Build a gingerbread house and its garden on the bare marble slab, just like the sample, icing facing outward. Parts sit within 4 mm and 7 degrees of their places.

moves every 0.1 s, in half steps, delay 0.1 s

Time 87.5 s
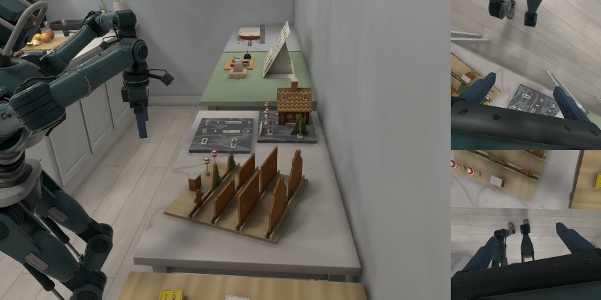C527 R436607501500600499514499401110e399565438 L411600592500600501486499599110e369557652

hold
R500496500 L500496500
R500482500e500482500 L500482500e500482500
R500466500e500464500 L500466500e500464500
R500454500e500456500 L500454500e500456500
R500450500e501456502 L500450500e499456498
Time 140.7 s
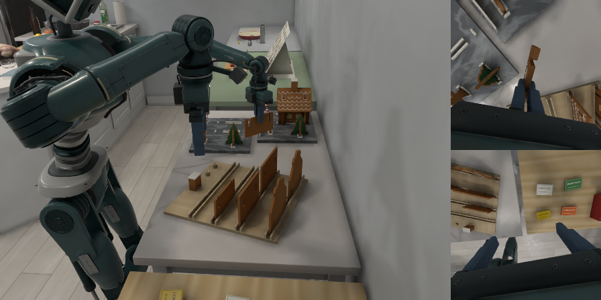C527 R482585432500600500501500400110e422553393 L525644596500600499552499415007e456571622

L487490606500528500500
L482492605500528500500
L477492602500528500500
L474492599502526499500
L470494601503526501500
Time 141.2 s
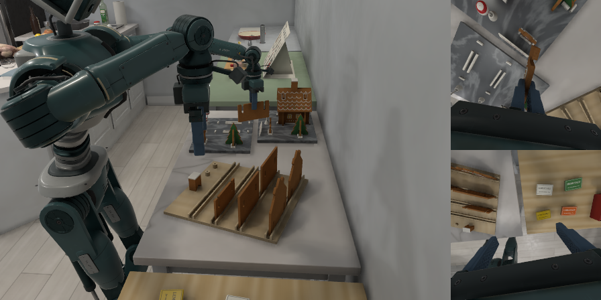C527 R482585432500600500501500400110e422553393 L521642625500600498529499404007e448571632

L464496601501528502500
L456498595500528500500
L450502590500526500500
L443514582500526500500
L441528568500526500500
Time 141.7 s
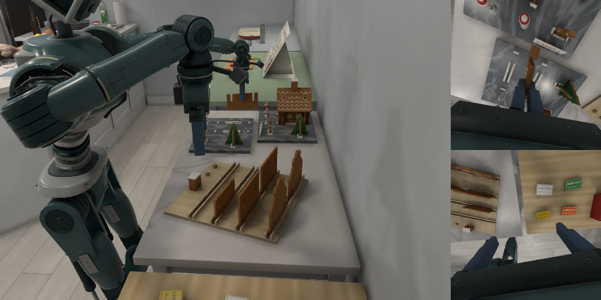C527 R482585432500600500501500400110e422553393 L510641652500600499503499400007e437572641

L461552540501518502500
L484572514501508502500
L498566501
L500548500e509512491
L500522500
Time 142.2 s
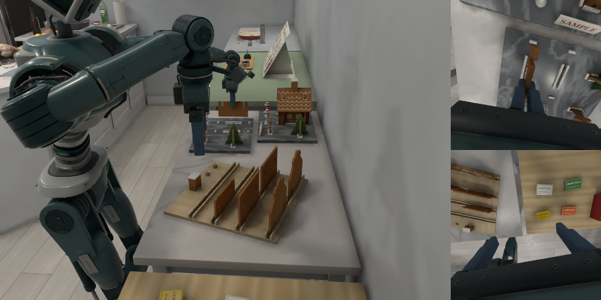C527 R482585432500600500501500400110e422553393 L501655662499600499489499401007e433577644

L500504500
hold
hold
L501510497499502498500
L499518498
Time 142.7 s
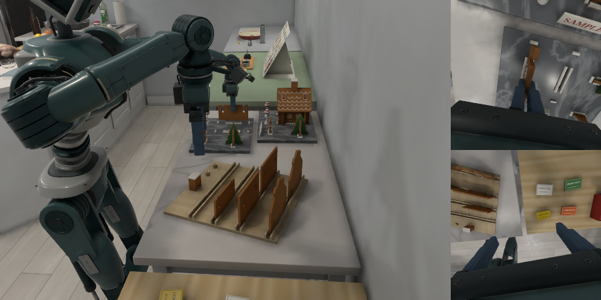C527 R482585432500600500501500400110e422554393 L501658662499600499489499401007e434578643

L499520498
L502518499
hold
hold
L498500501
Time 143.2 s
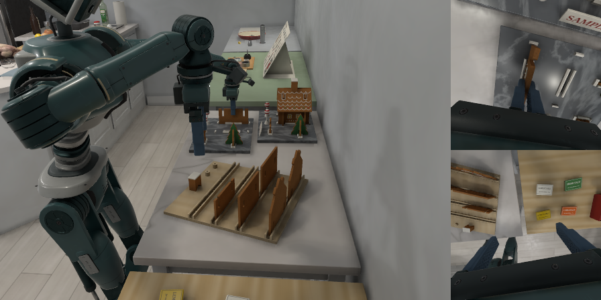C527 R482585432500600500501500400110e422554393 L501663661500600499489499401007e435580642

hold
L500500500502500499514
hold
hold
hold
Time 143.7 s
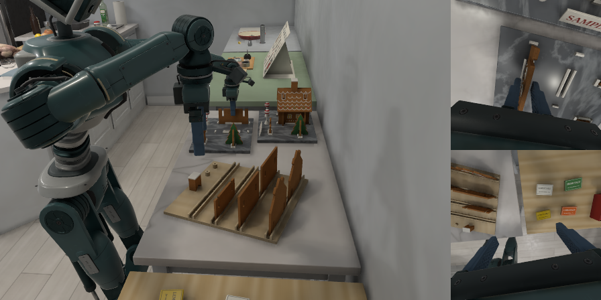C527 R482585432500600500501500400110e422554393 L501663661500600499489499401021e435580643

L500498500
L500484500
L499466498
L499446484498508501500
L498438463498518501500
L496452432500526500500
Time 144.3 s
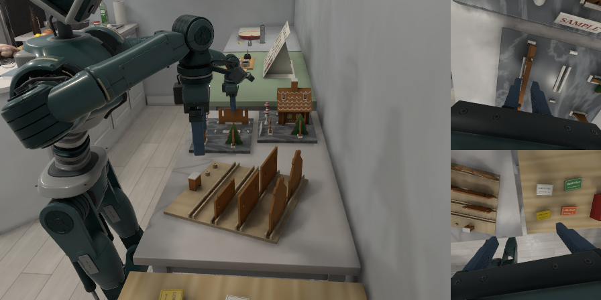C527 R482585432500600500501500400110e422554393 L501656660500600499486499401021e432576644

L494474405501532502510
L493486391501534502500
L492490389498536501500
L493494391498536501500
L492496389498536501500e523492488
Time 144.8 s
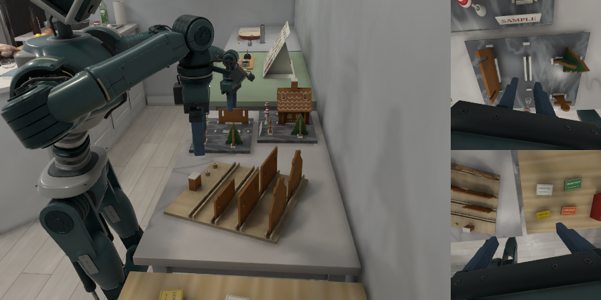C527 R482585432500600500501500400110e422554393 L499647635500600500458500409031e429572647

L492496387498536501500e530492484
L492498389500536500500e534494480
L493500391500534500500
L495498390498534501500
L493498391498536501500
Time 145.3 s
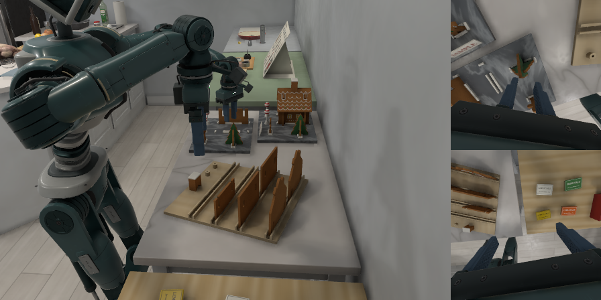C527 R482585432500600500501500400110e422554393 L497647604500600500429500429031e437570642

L492498389500536500500
L493500391500534500500
L492500389498536501500e552498447
L492500389498536501500e553496438
L492500389500536500500
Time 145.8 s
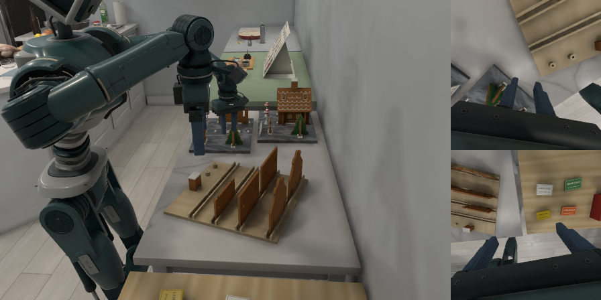C527 R482585432500600500501500400110e422554393 L495646574500600500410500457031e451571629

L492502389500536500500
L493502391500536500500
L494502388498536501500
L495502390497534499500
L492502389499536498500
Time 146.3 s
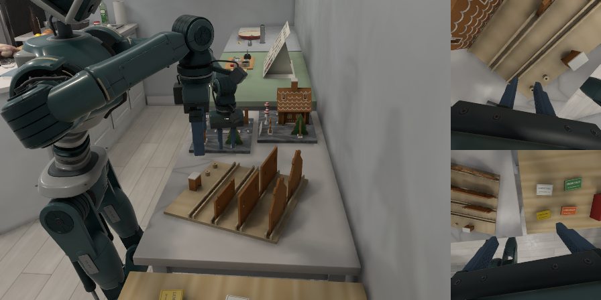C527 R482585432500600500501500400110e422554393 L494647543499600501400499490031e464573608

L492504389500536500500
L494506388500536500500
L494508392499534498500
L494512399497534499500
L496518411497530499500
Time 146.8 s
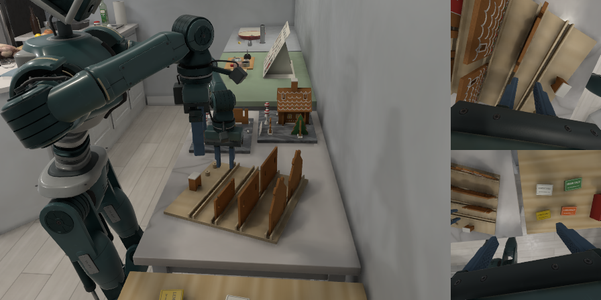C527 R482585432500600500501500400110e422554393 L492648513500600501403499524031e470576581

L497526440499522498500
L499528465499516498500
L501518485
L499506496500502500500
L501500502
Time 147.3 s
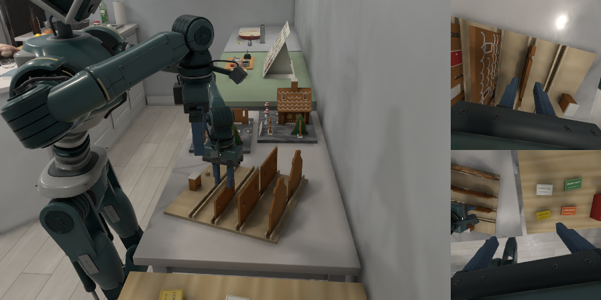C527 R482585432500600500501500400110e422554393 L491654497500600500409500542031e468581566

hold
L503502501
L503520501
L501538502
L500542500
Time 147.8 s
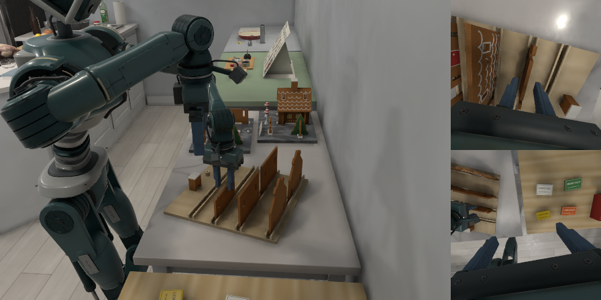C527 R482585432500600500501500400110e422554393 L491657498500600501409500542031e468582566

L499538498
L500522500
hold
hold
L502500499500500500470
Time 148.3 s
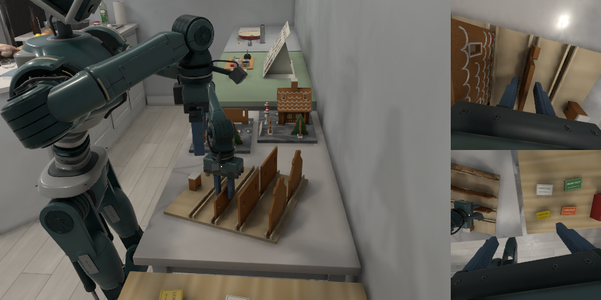C527 R482585432500600500501500400110e422554393 L491663498500600501409500542031e467586564

hold
hold
hold
hold
hold
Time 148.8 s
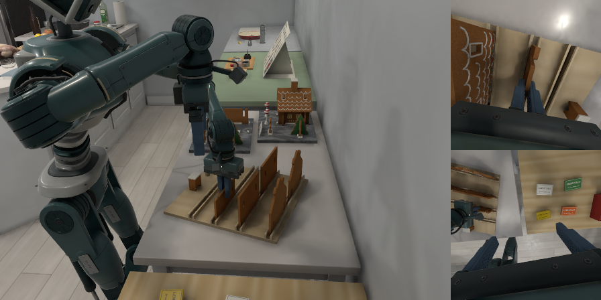C527 R482585432500600500501500400110e422554393 L492664498500600501409499543007e467586564

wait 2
L500484500
L499466504500498500500
L501448521498488501500
L501440542498476501500e515456550
L504446568500468500500
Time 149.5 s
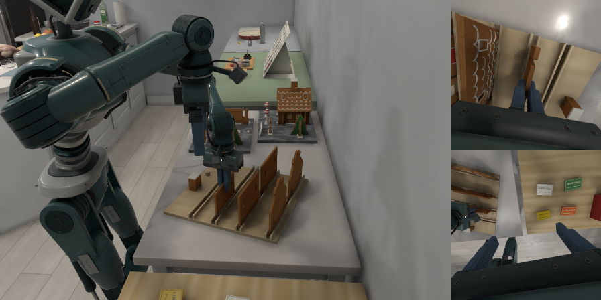C527 R482585432500600500501500400110e422554393 L492657500500600500408500539007e468582568

L504460587501464502500
L504470596501462502500
L505474597501462502500
L505478597501464502500
L503480598501464502500
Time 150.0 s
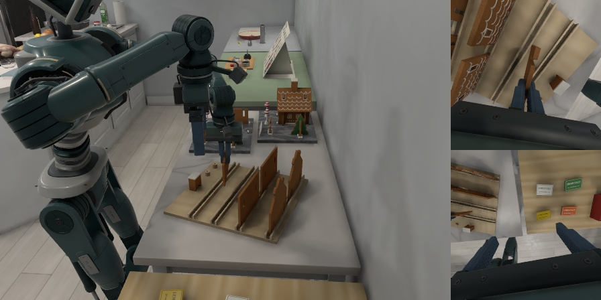C527 R482585432500600500501500400110e422554393 L493646523500600500400500506007e469573591

L504480600502462499500
L506482599502462499500
L506484599501462502500
L505484597501464502500
L505482597500464500500
